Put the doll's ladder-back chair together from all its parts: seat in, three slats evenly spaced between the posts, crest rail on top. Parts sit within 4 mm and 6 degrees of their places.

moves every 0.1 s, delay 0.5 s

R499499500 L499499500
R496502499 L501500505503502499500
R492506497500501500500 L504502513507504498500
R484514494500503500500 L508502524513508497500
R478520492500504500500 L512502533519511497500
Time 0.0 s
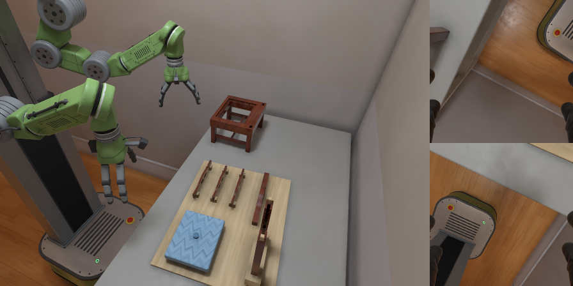C540 R436639378501600501507501400126t518426647i518574647m482574647r482426647e364600393 L465640483502600498400502490126t518574647i518426647m482426647r482574647e392606488

R474524490500505500500 L515499538522513496500
R473524490500505500500 L517496538523514496500
R477521491500504500500 L518491537524514496500
R484515494500503500500 L519488534524514497500
R491508496 L521485531524514497500e502504498
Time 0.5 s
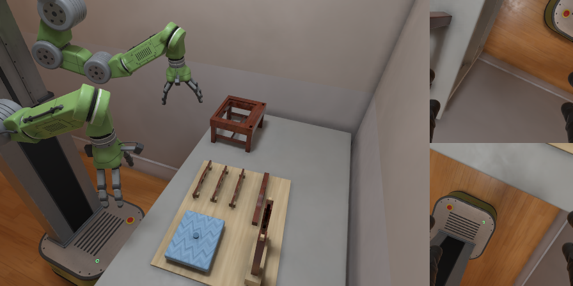C540 R431645376501600501503501400126t518426647i518574647m482574647r482426647e358604393 L469641492506599514400505501126t518574647i518426647m482426647r482574647e394608487

L523482528524514497500
L523480524524514497500
L523477521524515497500
L523474517524515497500
L524472512524515497500
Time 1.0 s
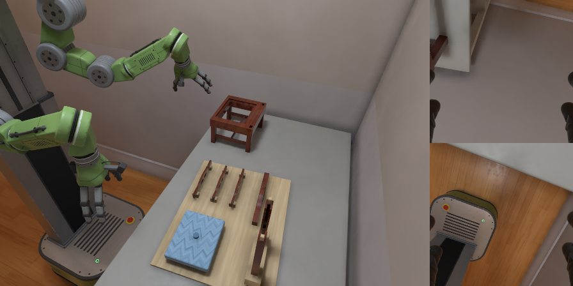C540 R421654372501600501497501400126t518426647i518574647m482574647r482426647e350611394 L479636512518585549404504528126t518574647i518426647m482426647r482574647e396611487

L524470508524514497500
L524469504524514497500
L524468499524514498500
L525467494524515498500
L524467490524515498500
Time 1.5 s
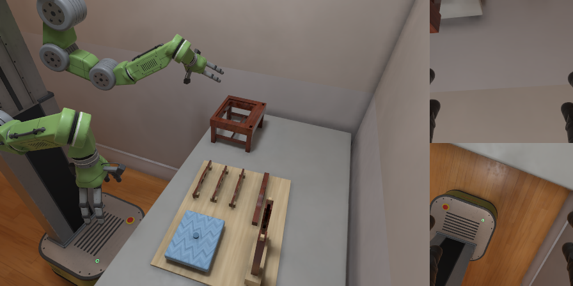C540 R421654372501600501497501400126t518426647i518574647m482574647r482426647e349611394 L492624523536559572414490551126t518574647i518426647m482426647r482574647e397614486

L523467486523515497500
L522468481523515497500
L521468476524515498500
L520471471524515498500e499501498
L519472467523515498500e499501498
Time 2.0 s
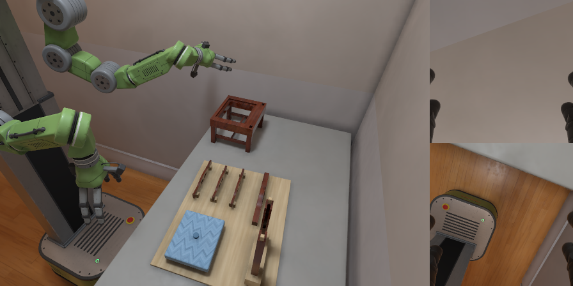C540 R421654372501600501497501400126t518426647i518574647m482574647r482426647e349611394 L506607522556526578428468562126t518574647i518426647m482426647r482574647e398616485

L517474463523516498500e499502498
L515476459523516498500e499504498
L513479456523516498500e499503498
L511482452523516498500e498502498
L508485449523516498500
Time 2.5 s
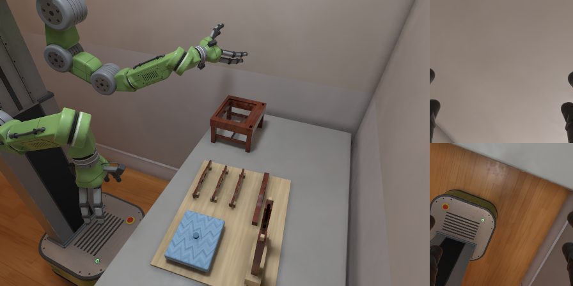C540 R421654372501600501497501400126t518426647i518574647m482574647r482426647e349611394 L518591509576494565443444560126t518574647i518426647m482426647r482574647e398617484

L506489447523516499500
L503492445523517499500
L500495443522517499500
L497499442522517499500
L495503442522517499500
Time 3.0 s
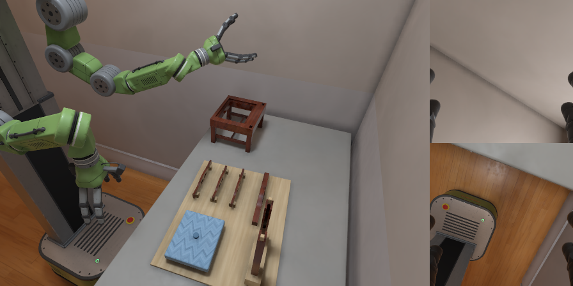C540 R421654372501600501497501400126t518426647i518574647m482574647r482426647e349611394 L526580485589472536457423547126t518574647i518426647m482426647r482574647e398618482

L492508442523517500500
L489512441523517500500
L486516443523517500500
L484519444522517501500
L481524446522516502500
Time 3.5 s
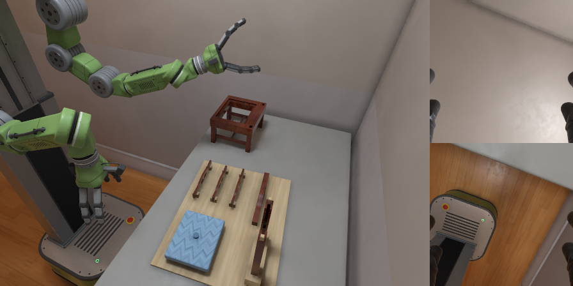C540 R421654372501600501497501400126t518426647i518574647m482574647r482426647e349611394 L527578455593465497466409524126t518574647i518426647m482426647r482574647e397618481

L478527448523516502500
L476531452523516502500
L474533456523516502500e497490498
L472537459523515503500e497498498
L470540463524514504500e497502498
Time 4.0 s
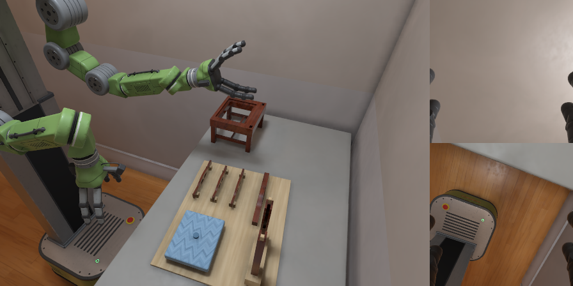C540 R421654372501600501497501400126t518426647i518574647m482574647r482426647e349611394 L521588425588475459471405495126t518574647i518426647m482426647r482574647e395613480

L469542469524514504500e497502498
L469543475525513504500e497502498
L469543481525512504500e497501498
L468543486525510505500e496502498
L468543492525509505500e496501498
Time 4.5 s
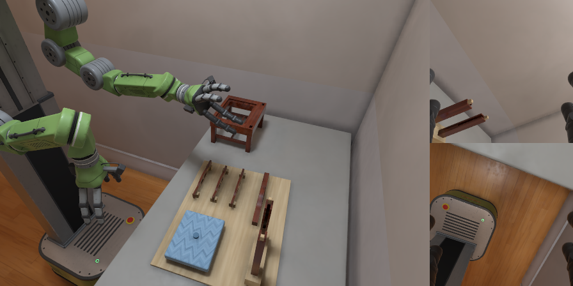C540 R421654372501600501497501400126t518426647i518574647m482574647r482426647e349611394 L507606401574502433470412464126t518574647i518426647m482426647r482574647e393610479

Re501499500 L469543498526507504500e496504498
L471540504526506504500e495501499
L473537510526504503500e495499499
L474533516526502502500e494500499
L476529521527500501500e494501500
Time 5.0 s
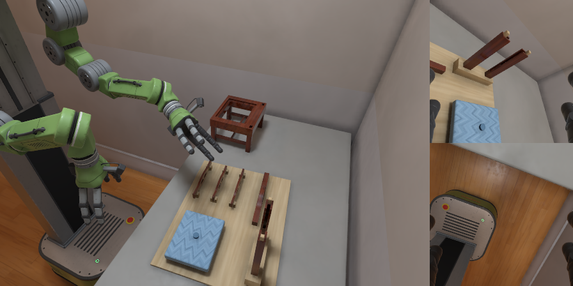C540 R421654372501600501497501400126t518426647i518574647m482574647r482426647e350611394 L491630391558539429466432435126t518574647i518426647m482426647r482574647e390611479

L479522525526498500500e494499500
L482516529525496499500e494502500
Re501500500 L485509528522495498500e494504501
L489503524517495497500
L494498515510496497500
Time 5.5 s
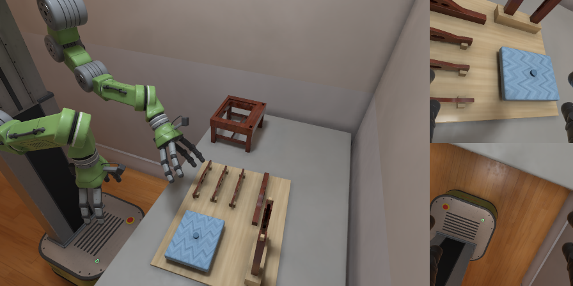C540 R421654372501600501497501400126t518426647i518574647m482574647r482426647e349611394 L477650398552570452464466413126t518574647i518426647m482426647r482574647e386612479

R499500501 L497499507505498499500
hold
hold
hold
hold
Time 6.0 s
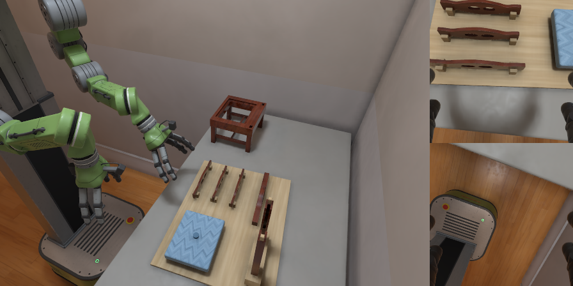C540 R421654372501600501497501400126t518426647i518574647m482574647r482426647e349611394 L471655411558580481471499404126t518574647i518426647m482426647r482574647e383613480

hold
hold
R498499501 L498499501
hold
R499499500
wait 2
Lt500505497i500495497m500495497r500505497
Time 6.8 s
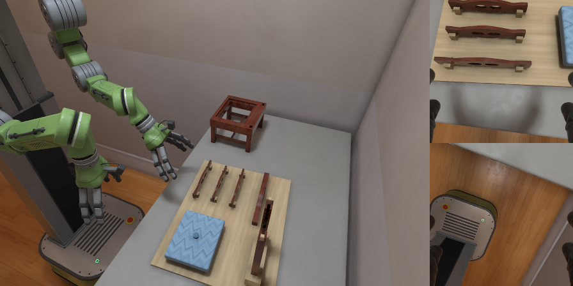C540 R421654372501600501497501400126t518426647i518574647m482574647r482426647e349611394 L470655411557580483471500404126t518574647i518426647m482426647r482574647e383612480

Lt500515491i500485492m500485492r500515492
Lt500522485i500477486m500477486r500523486
Lt500522484i500477485m500477485r500523485
Li500485489m500485489r500515489
Lt500505495
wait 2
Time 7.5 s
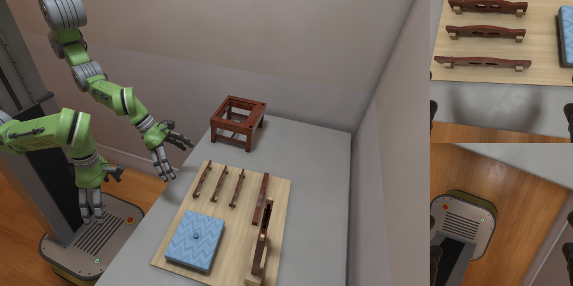C540 R421654372501600501497501400126t518426647i518574647m482574647r482426647e349611394 L470655411557580483471500404126t518584641i518417642m482417642r482583642e383612480

B501499500
B505493500
B512483499
B520471498
B528461498
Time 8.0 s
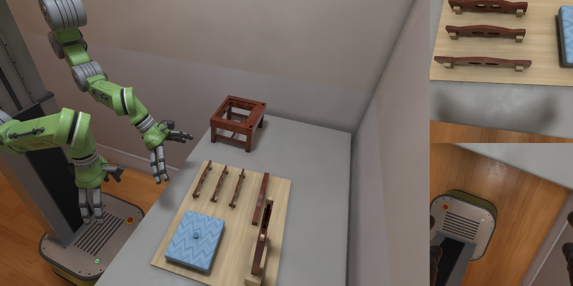C540 R421654372501600501497501400126t518426647i518574647m482574647r482426647e349611394 L470655411557580483471500404126t518601628i518398629m482398629r482602629e383612480

B533453498
B536449497
B537448497
B536450497
L499499503 B532455498
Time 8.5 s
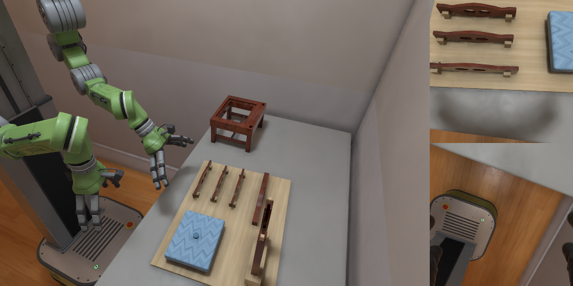C540 R423653360501600500497500400126t518426647i518574647m482574647r482426647e351611381 L472655399557580482471500404126t518601628i518398629m482398629r482602629e386612467

B525464498
B518474499
B510485499
hold
hold
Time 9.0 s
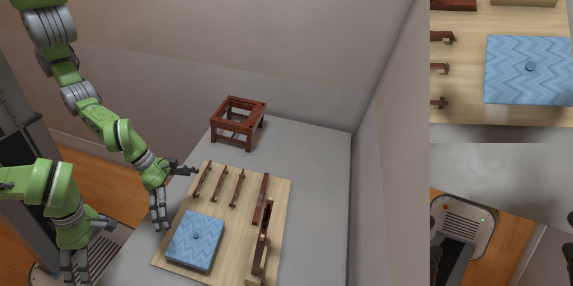C540 R428654326501600501496501400126t518426647i518574647m482574647r482426647e357611350 L478655365557580482470500405126t518601627i518398629m482398629r482602629e392612435

hold
hold
hold
hold
hold
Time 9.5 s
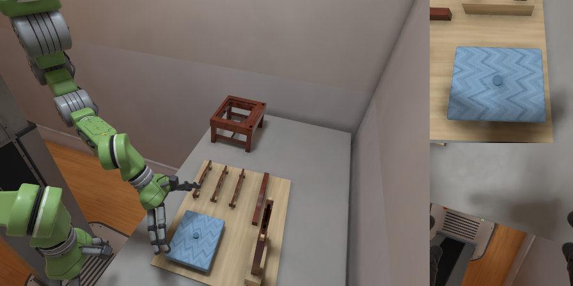C540 R429654318501600501495501400126t518426647i518574647m482574647r482426647e357611341 L479655357557580482470500405126t518601627i518398629m482398629r482602629e393612427

hold
hold
hold
L502502500501500503500
L505505498502500506500e511500490
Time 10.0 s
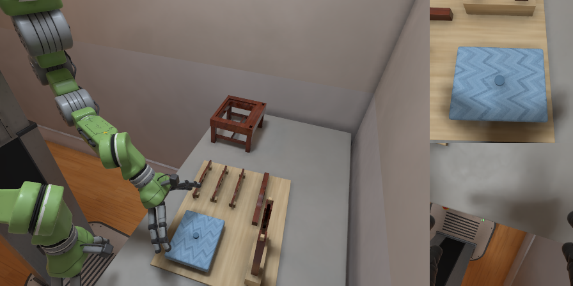C540 R429654318501600501495501400126t518426647i518574647m482574647r482426647e358611341 L479655356557580482469500405126t518601627i518398629m482398629r482602629e393612426

Re501500500 L508508497503500510500e518501483
L510511497505500513500
L513512497505500516500
L514514496505500518500
L514514497506500518500
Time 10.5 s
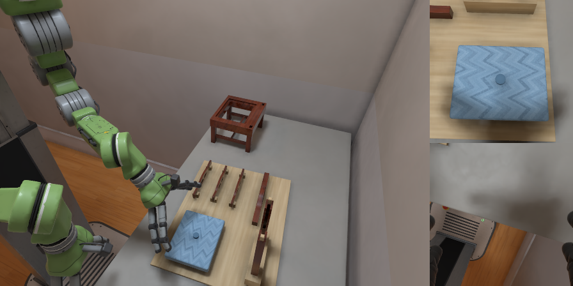C540 R429654318501600501495501400126t518426647i518574647m482574647r482426647e358611341 L480656356554582483470500405126t518601627i518398629m482398629r482602629e395612424

L514514497506501517500
L514514497505501517500
L513514496505500516500t500497502i500503502m500503502r500497502
L511515497504500513500t500495504i500506504m500506504r500494504
L507518498503500509500
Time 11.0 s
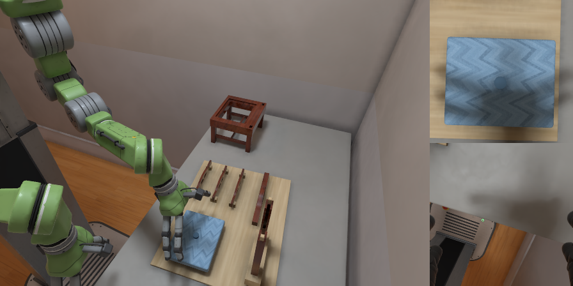C540 R429654318501600501495501400126t518426647i518574647m482574647r482426647e358611341 L486664355528595491470500405126t518601627i518398629m482398629r482602629e411607412

L503518500501500505500t500496504i500506503m500506503r500495503
L500516501t500496502i500504503m500504503r500496503
L499510501t500487507i500518510m500518510r500481510
L499505500t500495504i500504502m500504502r500496502
Lt500493506i500506504m500506504r500495503
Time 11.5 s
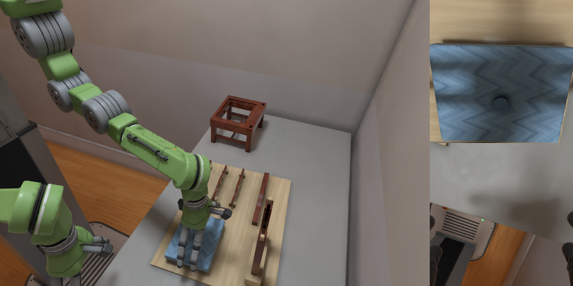C540 R429654318501600501495501400126t518426647i518574647m482574647r482426647e358611341 L492673353503600500469501405126t518597631i518403632m482403632r482597632e429600401

Lt500494505i500498499m500498499r500502499
Lt500491506
Lt500495502i500513506m500513506r500488506
L499498502t500484505i500534511m500534511r500468511
L499491502t500471508i500554511m500554511r500449511
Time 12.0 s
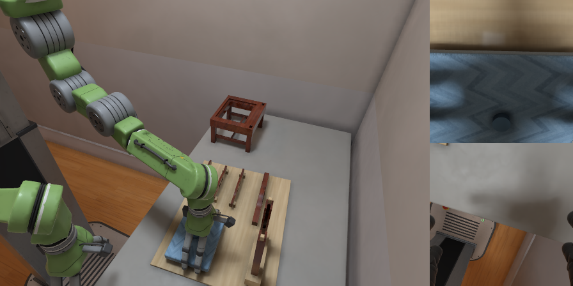C540 R429654318501600501495501400126t518426647i518574647m482574647r482426647e358611341 L492678353501600500469500405126t518587638i518413638m482413638r482588637e431601400

L499482504500500499500t500469509i500553510m500553510r500448510
L501473517499500497500
L502469532498500495500t500468509
L503468544497501493500
L504469549497501492500i500551510m500551510
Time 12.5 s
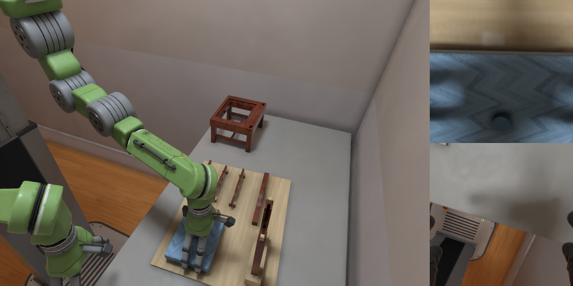C540 R429654318501600501495501400126t518426647i518574647m482574647r482426647e358611341 L492677353501600499469500405126t518584639i518416640m482416640r482585639e430600400

L505470551497501492500
L505471551497501492500
L505471551497501491500
L505471551498500491500
L505471552498500492500
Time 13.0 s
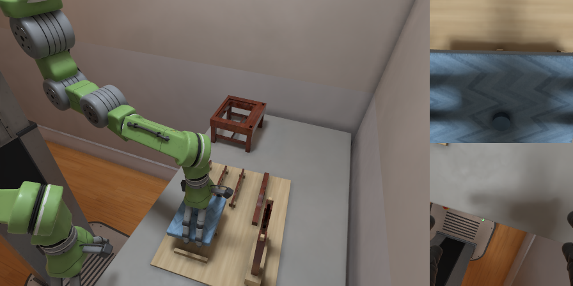C540 R429654318501600501495501400126t518426647i518574647m482574647r482426647e358611341 L493662369512599495468499405126t518584640i518416640m482416640r482585639e420601413

L506473552498501493500
L507476553498501493500
L509477554498501493500
L511480554498501493500
L512483554498500494500
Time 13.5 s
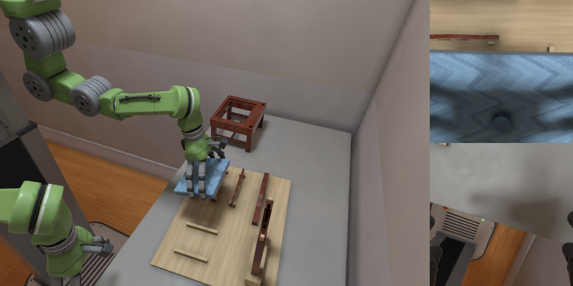C540 R429654318501600501495501400126t518426647i518574647m482574647r482426647e358611341 L496647395527596489466499406126t518584640i518416640m482416640r482585639e408602427

L513487555498500494500
L514489555499501495500
L516492555499501496500m500550510r500447510
L517496555500500496500
L519500554500500497500
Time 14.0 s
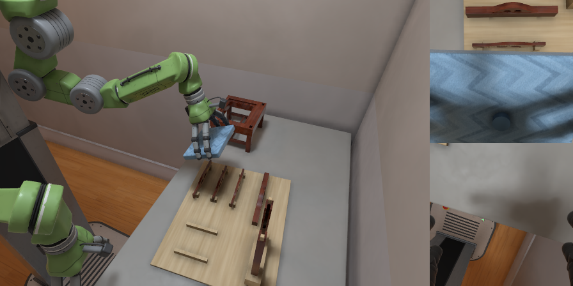C540 R429654318501600501495501400126t518426647i518574647m482574647r482426647e358611341 L502637423538591484464498407126t518584640i518416640m482416640r482585639e405605435

L520503553500500498500
L520504553500500498500
L520506552501500498500
L520506550501500498500
L519505547
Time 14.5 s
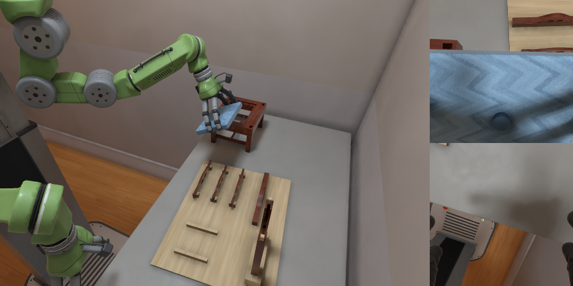C540 R429654318501600501495501400126t518426647i518574647m482574647r482426647e358611341 L511634451544588481463498407126t518584640i518416640m482416640r482585639e412603443

L516504539501500498500
L512503531
L508502521501500499500
L505500513
L502499506
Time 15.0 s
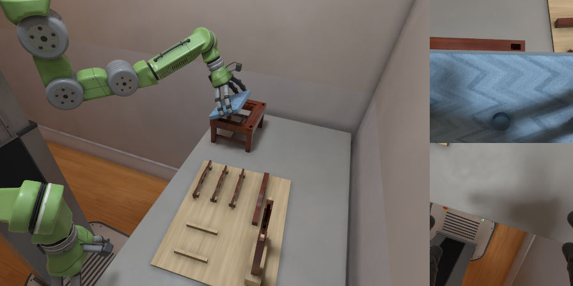C540 R429654318501600501495501400126t518426647i518574647m482574647r482426647e358611341 L521637478546586479461498408126t518584640i518416640m482416640r482585639e426600456

hold
hold
hold
hold
hold
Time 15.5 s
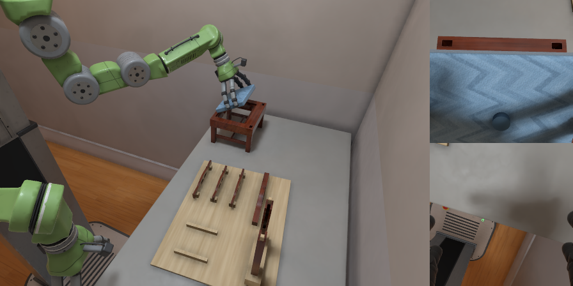C540 R429654318501600501495501400126t518426647i518574647m482574647r482426647e358611341 L526638489547586480461499408126t518584640i518416640m482416640r482585639e431597463

L499498498
Li500550510r500446510
hold
hold
L499500499501500502500
L499502499502500504500
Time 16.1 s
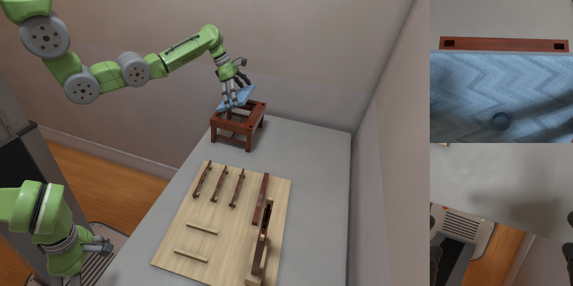C540 R429654318501600501495501400126t518426647i518574647m482574647r482426647e358611341 L526638489547586480461500408126t518584640i518416640m482416640r482585639e431597462

L500504498503500506500
L500506498503500508500
L501506498504500509500
L501506498504500509500
L500506499504500508500
L500505499504500508500
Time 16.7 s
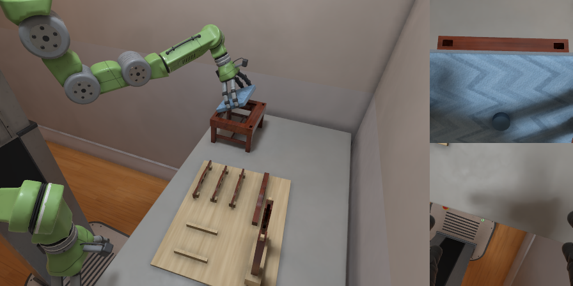C540 R429654318501600501495501400126t518426647i518574647m482574647r482426647e358611341 L526639488544588481461500408126t518584640i518416640m482416640r482584640e433596462

L501506498504500508500
L501505498504500509500e517493499
Re501500500 L501506498504500509500e517496498
Re501498500 L501506498504500508500e516496498
L501506498505500508500
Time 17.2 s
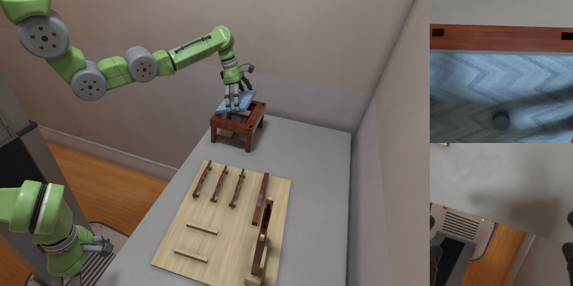C540 R429654318501600501495501400126t518426647i518574647m482574647r482426647e358611341 L527644488529595487461499408126t518584640i518416640m482416640r482584640e440591462

L500506498505500508500
L500506498504500508500
L500506498503500507500
L500506499502500505500t500469509m500550510r500445510
L499506499
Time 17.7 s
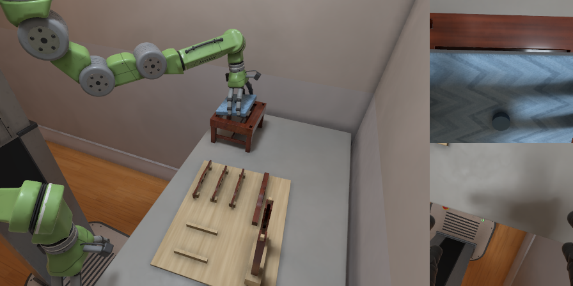C540 R429654318501600501495501400126t518426647i518574647m482574647r482426647e358610341 L528648487514599493461499408126t518584640i518416640m482416640r482584640e448588461

L498504499501500500500
hold
hold
hold
Lt500477507i500537510m500537510r500459510
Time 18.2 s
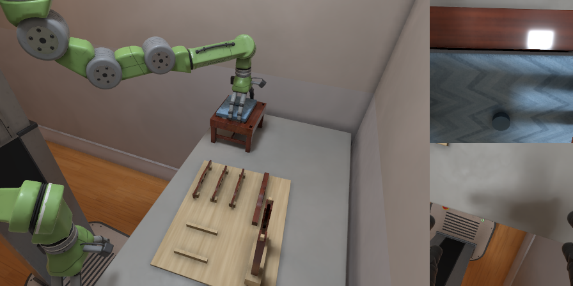C540 R429654318501600501495501400126t518426647i518574647m482574647r482426647e357610341 L528652487502600499461499408126t518584640i518416640m482416640r482584640e455584461

Lt500492503i500512505m500512505r500487506
Lt500501500i500499500m500499500r500501500
Lt500501499i500499499m500499499r500501499
Lt500501499i500499499m500499499r500501499
Lt500502498i500498498m500498498r500501498
Lt500506495i500494496m500494496r500506496
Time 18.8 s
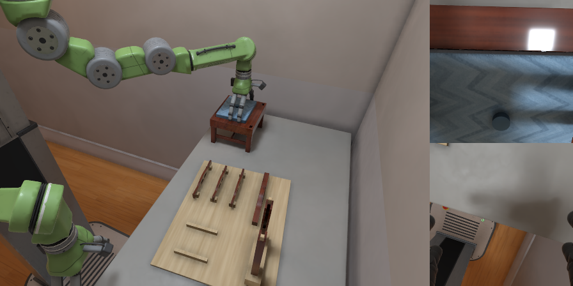C540 R429654318501600501495501400126t518426647i518574647m482574647r482426647e358610341 L528653487502600499461500408126t518584640i518416640m482416640r482585639e454585461

Lt500509493i500489494m500489494r500510494
Lt500506496i500492496m500492496r500507496
Li500498499m500498499r500502499
L499498500t500500501
L499491500
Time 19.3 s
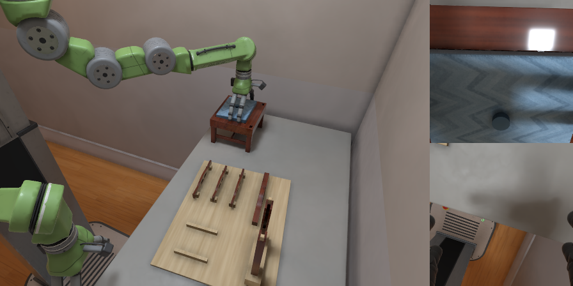C540 R429654318501600501495501400126t518426647i518574647m482574647r482426647e357610341 L528653487502600499461500408126t518588637i518413637m482413637r482587637e454585461

L498482498t500496503i500502501m500501501r500497502
L497472491499500498500t500491506i500507504m500507504r500492505
L496469481498500496500t500486510i500511508m500511508r500489508
L495478466497499492500i500511507r500489507
L493491453495499489500t500490507i500512508m500511507r500487508
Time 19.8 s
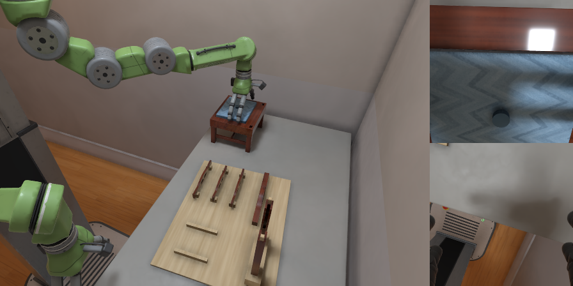C540 R429654318501600501495501400126t518426647i518574647m482574647r482426647e358610341 L528653487502600499461500408126t518595633i518405634m482406634r482595633e454584461

L491498446494499487500t500491504i500513506m500514506r500487506
L492498446494499487500t500491503i500512505m500515505r500488504
L492499445494499487500t500493501i500511503m500511503r500490502
L493500445494500487500t500496500i500510501m500509501r500489501
L493500446494500487500t500497500i500512500m500511500r500487500
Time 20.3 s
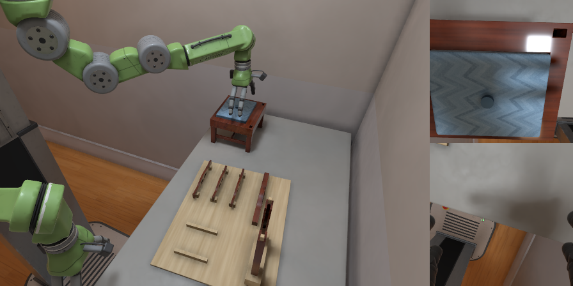C540 R429654318501600501495501400126t518426647i518574647m482574647r482426647e358610341 L528641477511599497462501408126t518581643i518416641m482415641r482583641e445586454

L493500446494499486500t500496500i500511500m500512500r500488500
L492501446494499486500t500491500i500511500m500512500r500489500
L492502446494500487500t500490500i500512500m500512500r500488500
L493503446494500487500t500490500i500511500m500512500r500488500
L493504447494499486500t500491500i500511500m500512500r500488500
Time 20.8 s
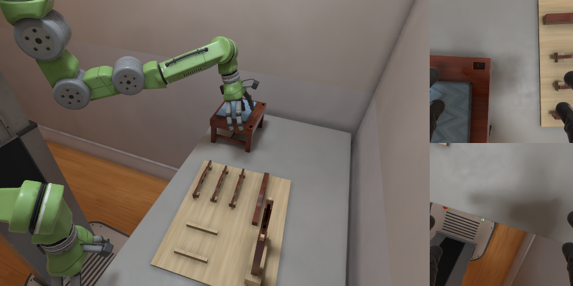C540 R429654318501600501495501400126t518426647i518574647m482574647r482426647e358610341 L525641449534593488463502407118t518569647i518435647m482434647r482564647e427598442

L493505447494499486500t500491500i500512500m500512500r500488500
L493506447494500486500t500491500i500512500m500512500r500488500
L493507447494500486500t500491500i500512500m500511500r500495500
L493507447494499486500t500490500i500505500m500505500r500495500
L493508447494499486500t500491500i500505500m500504500r500496500
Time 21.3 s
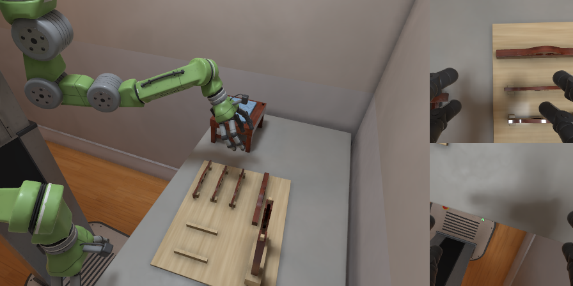C540 R429654318501600501495501400126t518426647i518574647m482574647r482426647e358610341 L523642421555581481465502406088t518556647i518452647m482453647r482546647e411607434

L493509447494500486500t500488500
L493509448495500486500t500493499i500513498m500513498r500488498
L493509448495499486500t500499500i500501500m500501500r500499500
L494508450494499487500t500499500i500499500m500499500r500500499
L495508454495500488500t500498501i500495501m500495501r500505501
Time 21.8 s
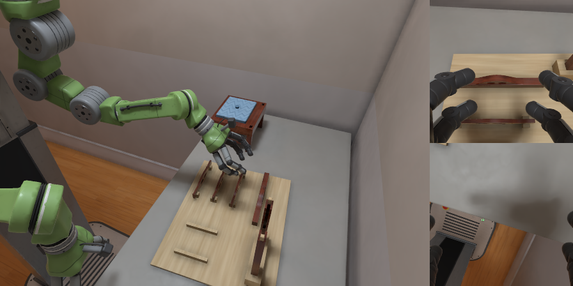C540 R429654318501600501495501400126t518426647i518574647m482574647r482426647e358610341 L521645393574563475467501405058t518541647i518467647m482467647r482534647e401615430

L496506466496500491500t500497500i500497500
L496504477497500494500
L497501489498500496500m500499500
hold
hold
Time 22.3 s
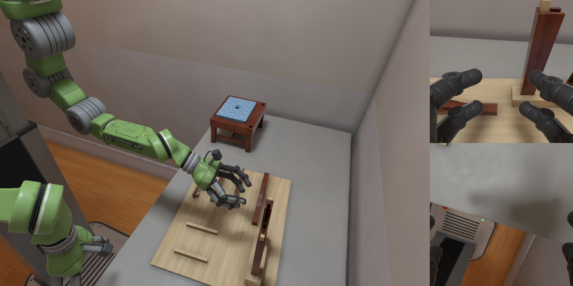C540 R429654318501600501495501400126t518426647i518574647m482574647r482426647e358610341 L519649366586542472469500405046t518533647i518471647m482471646r482529646e400623425

L500499501
L501499500e502492499
L505501499e506492496
Re500498500 L510504497t500497500i500503500m500503500r500497500e510497494
L515508495t500497499i500504499m500505499r500495499
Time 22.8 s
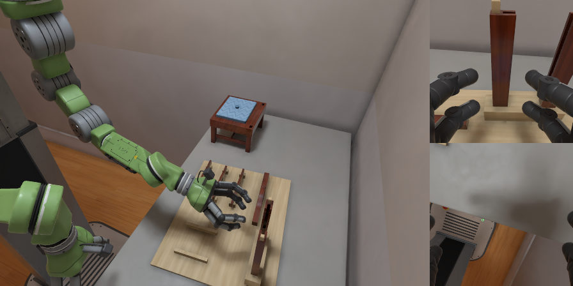C540 R429654318501600501495501400126t518426647i518574647m482574647r482426647e358610341 L518650358590534471469500405046t518531647i518469647m482469647r482531647e401625423

L520506493t500489497i500516496m500516496r500483496
L521508493t500499500i500501500m500501500r500499500
L520508494t500493499i500510498m500510498r500490498
L515505495t500504502i500495502m500494502r500506502
L511503497t500500501i500499501m500500501r500500501
